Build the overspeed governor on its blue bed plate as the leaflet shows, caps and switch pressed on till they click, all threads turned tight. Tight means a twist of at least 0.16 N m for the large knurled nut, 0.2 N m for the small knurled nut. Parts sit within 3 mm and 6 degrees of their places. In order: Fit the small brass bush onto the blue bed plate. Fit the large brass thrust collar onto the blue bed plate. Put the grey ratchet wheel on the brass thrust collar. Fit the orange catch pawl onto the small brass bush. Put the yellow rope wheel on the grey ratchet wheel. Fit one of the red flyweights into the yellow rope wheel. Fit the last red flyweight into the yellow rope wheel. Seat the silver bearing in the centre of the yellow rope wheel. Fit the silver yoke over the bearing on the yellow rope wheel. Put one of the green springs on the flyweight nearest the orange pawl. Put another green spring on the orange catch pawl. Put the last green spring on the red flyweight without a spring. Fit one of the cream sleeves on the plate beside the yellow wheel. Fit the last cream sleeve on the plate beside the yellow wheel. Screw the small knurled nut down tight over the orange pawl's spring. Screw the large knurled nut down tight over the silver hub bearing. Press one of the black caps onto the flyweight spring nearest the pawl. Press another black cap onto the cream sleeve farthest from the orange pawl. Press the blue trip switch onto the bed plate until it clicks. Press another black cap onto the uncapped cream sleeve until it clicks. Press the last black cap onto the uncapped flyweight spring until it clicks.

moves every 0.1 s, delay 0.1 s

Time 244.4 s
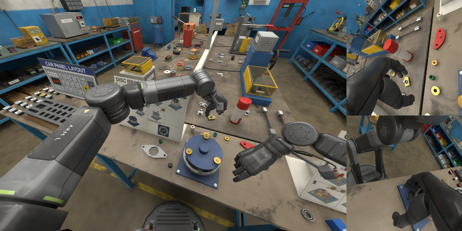C546 R568619287499600502408500460062t518503623i518597625m504563615r490540566l479539560e637562241 L548600351497599514406502465051t515486625i523420626m506420626r490460566l479461560e452555313 E500545

Rt498492499i504505499m502527502
Rt498497499m501511499
hold
hold
R512495511500496500500t500503501i500497501m500498500
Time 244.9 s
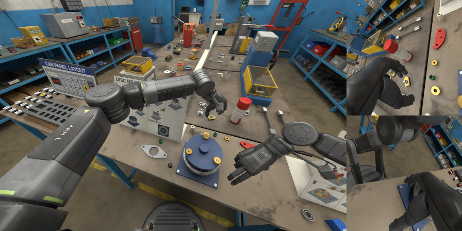C546 R568619287499600502408500460096t515488623i523606624m506606625r490540566l479539560e637562241 L548600351497599514406502465051t515486625i523420626m506420626r490460566l479461560e452555313 E500545

R526493523500490500500t500512501i500489501m500491500
R541498536500483500500t500517501i500484501m500487500
R550505544499477499500t500514500i500487500m500487500
R554509548499473499500t500512500i501488500m500487500e480537546
R552509547499472499500t500507500i500494500m500489500e482513551
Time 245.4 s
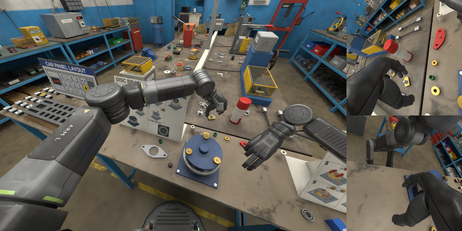C546 R585619303498600501421499438070t515505624i523589625m506591625r490540566l479539560e633576249 L548600351497599514406502465051t515486625i523420626m506420626r490460566l479461560e452555313 E500545

R545508541499475499500i500495500m500495500e488490545
R538507534499479498500t500503500i500499500m500500501e492475539
R534507528500483498500t500501500i500498500m500499500e493471533
R530512524501487498500t500505500i500497500m500497500r500500499l500500499e491481528
R524518519501490498500t500499500i500499500m500498500r499500500l501500500e489494524
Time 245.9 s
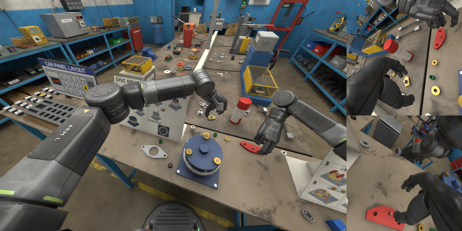C546 R606624321498600498449497414056t515512624i524583625m506584625r490540566l479539560e627573270 L548600351497599514406502465051t515486625i523420626m506420626r490460566l479461560e452555312 E500545

R514515511500494499500t500499500r499500500e491501515
R505506504500497499500r500500501e496500506
hold
hold
hold
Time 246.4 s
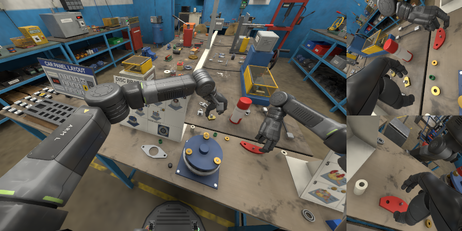C546 R611628326499600498456498410055t515512624i524582625m506582625r490540566l479539560e624571276 L548600351497599514406502465051t515486625i523420626m506420626r490460566l479461560e452555312 E500545

R499509499
R499519499501499500500e498501502
R499524498e498501502
R500520499e497504503
R499516498
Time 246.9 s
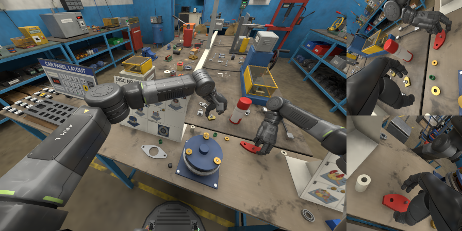C546 R611636326499600499456499410055t515512624i524582625m506582625r490540567l479539560e623571276 L548600351497599514406502465051t515486625i523420626m506420626r490460566l479461560e452555312 E500545

R499512499t500503500i500497500m500497500
R499507499t500505500i500495500m500495500
R499504499t500505500i500495500m500495500
R499501499t500504500i500495500m500495500
Rt500504500i500495500m500495500
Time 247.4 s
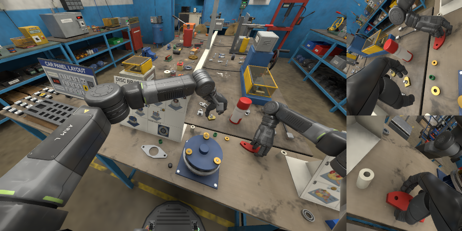C546 R611641326499600499456499410047t515515624i524577625m506578625r490540567l479539560e622574277 L548600351497599514406502465051t515486625i523420626m506420626r490460566l479461560e452555312 E500545

Ri500495500m501500500
Rt500505500i500495500m500501500
Ri500495500
Rt500505500i500501500
Rt500505500i500501500
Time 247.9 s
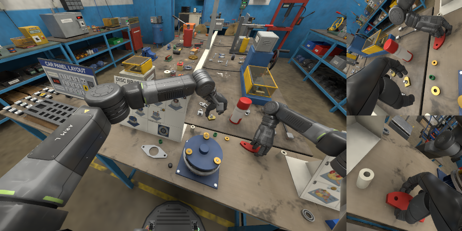C546 R611641326499600499456499410042t515517625i524571626m506578626r490540567l479539560e622574277 L548600351497599514406502465051t515486625i523420626m506420626r490460566l479461560e452555312 E500545

Rt500506500
Rt500507499i500496499m500496499r500500499
Rt501522495i499488498m500489497r500500497l500500498
Rt503536488i498482495m500482494l500500497
Rt504539486i498481495m499482494r500500497l501500497
Rt504540485i497480494m499481494r500500497l501501497
R499497498r500500497
R499492498r500500497l500500498
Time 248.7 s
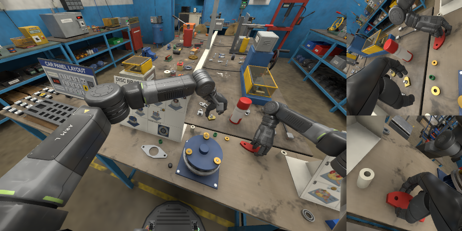C546 R611641326499600500456499410037t515521624i524570625m506575625r490540562l479539556e622574277 L548600351497599514406502465051t515486625i523420626m506420626r490460566l479461560e452555312 E500545

R499484498500502500500t504536487i498481494m500482494r500500497l500500498
R498475499500505500500t504537487i498480494m500481494l500500498
R498468498500511500500t504538485i498479493m500480493r500501497l500501498
R498461499500520500500i498479494l500501498
R499457499500528500500
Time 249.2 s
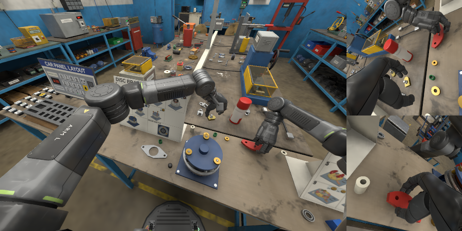C546 R611633325499600499450499413037t516521624i523570625m506575625r490540558l479540553e624571275 L548600351497599514406502465051t515486625i523420626m506420626r490460566l479461560e452555312 E500545

R499454499500535501500
R497456498501539501500r499501499l500501499
R494458498501541501500e516482468
R487463497501542500500e515483466
R478470496500542501500r500502499e514484462
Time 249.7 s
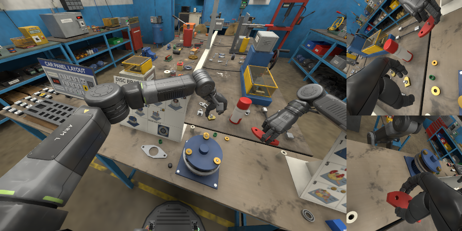C546 R610613325499600500410499457036t516521624i524570625m507575625r490541556l478541551e631564264 L548600351497599514406502465051t515486625i523420626m506420626r490460566l479461560e452555312 E500545

R470480495500541501500e512485460
R466488495501541501500
R463492495501542500500
R461496494501542500500
R460498494501540501500
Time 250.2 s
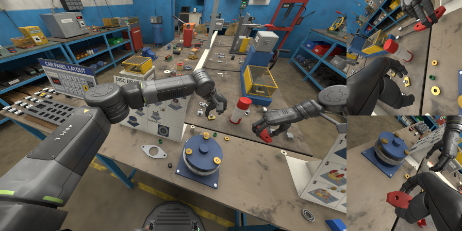C546 R596604324499600500404499528036t516521624i524570625m507575625r490543556l478541551e637556245 L548600351497599514406502465051t515486625i523420626m506420626r490460566l479461560e452555312 E500545

R461500495501536501500
R462502495501532500500
R465507496501528500500
R470513496502524500500
R480510497501516501500
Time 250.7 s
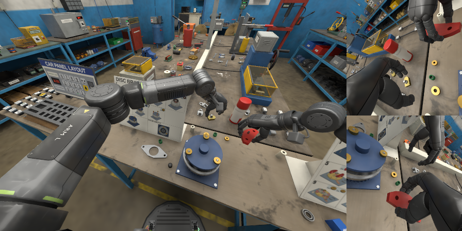C546 R578606321500600501437499578036t516521624i524570625m507575625r490543556l478541551e638554239 L548600351497599514406502465051t515486625i523420626m506420626r490460566l479461560e452555313 E500545

R491503498
hold
R499498499
hold
R498498499501500499500 B498499499
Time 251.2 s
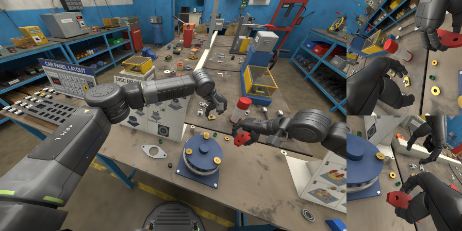C546 R573609321499600502449498586036t516521624i524570625m507575625r490543556l478541551e638555240 L548600351497599514406502465051t515486625i523420626m506420626r490460566l479461560e452555312 E500545

B492494496
R499497498 B483486492
B473477488
B463471484
B455465480
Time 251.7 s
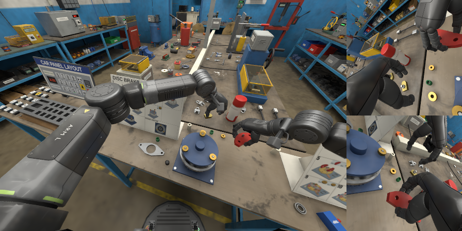C546 R574609319500600502449498586036t516521624i524570625m507575625r490543556l478541551e640554237 L549600350497599513406502465051t515486625i523420626m506420626r490460566l479461560e454554310 E500545

B450461477
B448459476
B447459476
B448459477
B452462478
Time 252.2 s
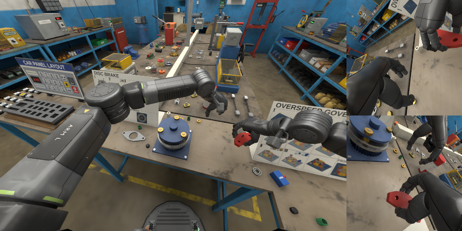C546 R573609320499600502449498586036t516521624i524570625m507575625r490543556l478541551e637555240 L548600351497599514406502466051t515486625i523420626m506420626r490460566l479461560e452555313 E500545

B458467481
B464472484
B473478488
B483486492
B493494496
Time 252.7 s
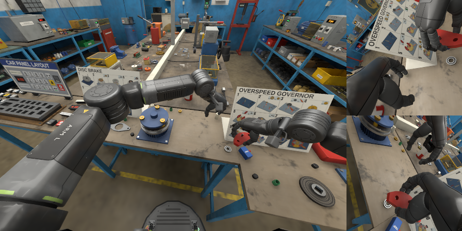C546 R573609321499600503449497586036t516521624i524570625m507575625r490543556l478541551e636555242 L547600352497599514406502465051t515486625i523420626m506420626r490460566l479461560e450555314 E500545

B496494496
B492486493
B486475488
B479465483
B474457479
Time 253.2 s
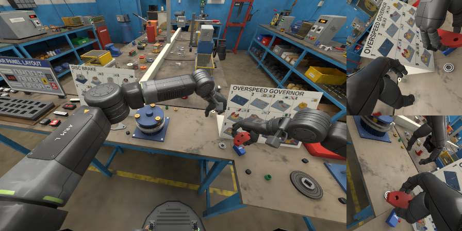C547 R575609320500600502449499586036t516521624i524570625m507575625r490543556l478541551e641555238 L549601351498599513406503465051t515486625i523420626m506420626r490460566l479461560e456555310 E500545

B471450477
B469447475
B469447474
B469448474
B472453477
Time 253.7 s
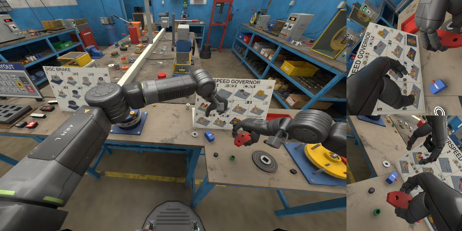C546 R574609320499600502449498586036t516521624i524570625m507575625r490543556l478541551e637555240 L548600351497599514406502465051t515486625i523420626m506420626r490460566l479461560e452555312 E500545

B474458479
B479465483
B485474487
B491484492
hold
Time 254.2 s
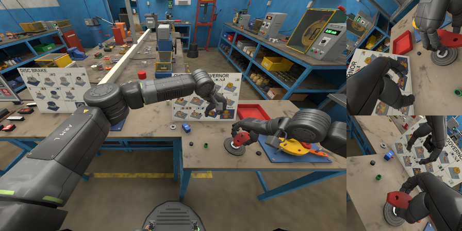C546 R572609321499600503449497586036t516521624i524570625m507575625r490543556l478541551e636555242 L547600352497599514406502465051t515486625i523420626m506420626r490460566l479461560e450555314 E500545

hold
hold
hold
hold
hold
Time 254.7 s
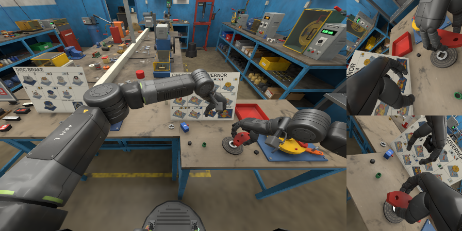C546 R573609320500600502449498586036t516521624i524570625m507575625r490543556l478541551e639555240 L548600351497599514406502465051t515486625i523420626m506420626r490460566l479461560e453555312 E500545

hold
hold
hold
R511492502501495499500 L498484499
R527489503501490498500 L499469498
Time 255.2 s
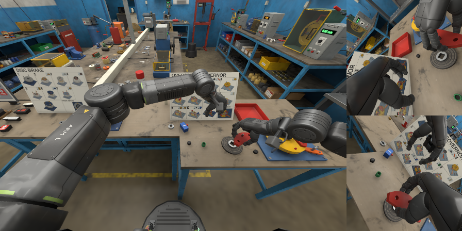C546 R573609321499600502449498586036t516521624i524570625m507575625r490543556l478541551e638555241 L548600351497599514406502465051t515486625i523420626m506420626r490460566l479461560e452555313 E500545

R543490505501483498500 L500454498e504471498
R550496506501478498500 L500449498e504463496
R555498509502473497500 L499445499e505459494
R555499509503469497500 L499447499e507461492
R555500509503466497500 L498452499e508468492
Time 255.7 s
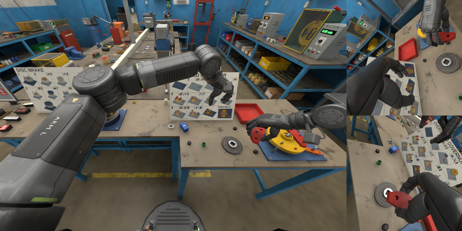C546 R594607324501600504425499566036t516521624i524570625m507575625r490543556l478541551e638553236 L548579351497599514406502465051t515486625i523420626m506420626r490460566l479461560e453541312 E500545

R559500510504464497500 L498459499e508477493
R560501510504466497500 L498474498
R559503509504469498500 L498488499
R548507506503476498500
R533512504502483498500
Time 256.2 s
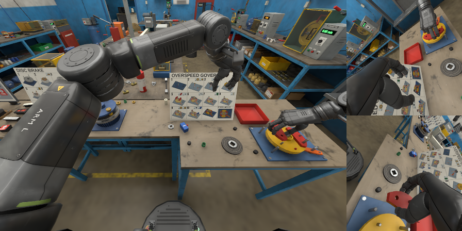C546 R624609330500599511401498515036t516521624i524570625m507575625r490543556l478541551e636559250 L548563351497599514406502465051t515486625i523420626m506420626r490460566l479461560e455531309 E500545

R518512502501490498500
L498498497
R500500498
hold
hold
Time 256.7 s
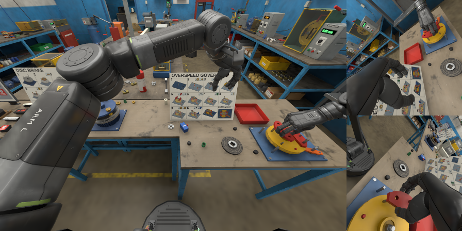C546 R634614332499599513400499498036t516521624i524570625m507575625r490543556l478541551e633562258 L548563351497599514406502465051t515486625i523420626m506420626r490460566l479461560e454530308 E500545

R500499498501499501500
R501500497501497502500
R500503497
R499504498
R499505498
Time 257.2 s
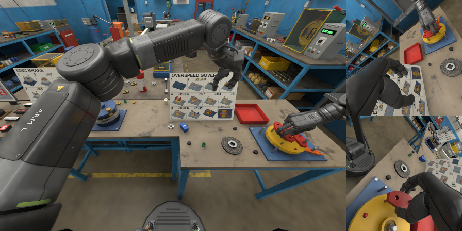C546 R634615332497599513400498496036t516521624i524570625m507575625r490543556l478541551e633563259 L548563351497599514406502465051t515486625i523420626m506420626r490460566l479461560e455530308 E500545

R499504498501500500500
R498504499
R498505499
R498507499
R499509498
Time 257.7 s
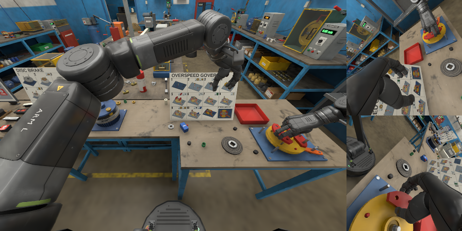C546 R634619332497599513400498496036t516521624i524570625m507575625r490543556l478541551e633564259 L548563351497599514406502465051t515486625i523420626m506420626r490460566l479461560e455530308 E500545

R499510498
R499510499
R499508499
R499507498t502538486
R498504498
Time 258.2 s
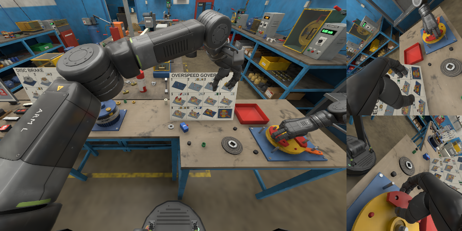C546 R635625332497599513400497495036t516521624i524570625m507575625r490543556l478541551e632566260 L548563351497599514406502465051t515486625i523420626m506420626r490460566l479461560e455530308 E500545

R498501499
R499499499
hold
hold
hold
R499499499t502530491i498484496m499485495 L499499499
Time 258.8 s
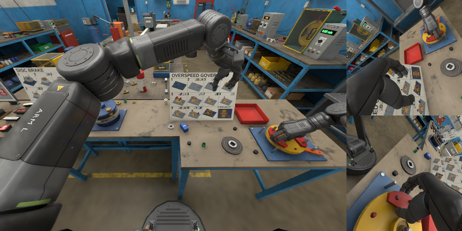C546 R635627332497599514400498496036t515521624i524570625m507575625r490543556l478541551e632567260 L548563351497599514406502465051t515486625i523420626m506420626r490460566l479461560e455530309 E500545

R499498499t500510498i499495499m500495499
Rt500499500i500501500m500501500
Rt500499500i500501500m500501500
Rt500499500i500502500m500502500
Rt500498500i500502500m500502500
R499494499t500494500i500505500m500505500r500499501l500499501
R498489499t500493500i500506500m500505500r500499502
